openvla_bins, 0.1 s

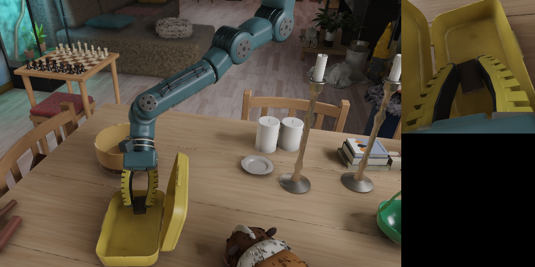R -150 174 783, 0 97 -23, -100 0 -1, 28. Base. Camera 632, 1 -84 -54

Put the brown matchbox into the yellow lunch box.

128 136 132 128 128 128 69 128 128 128
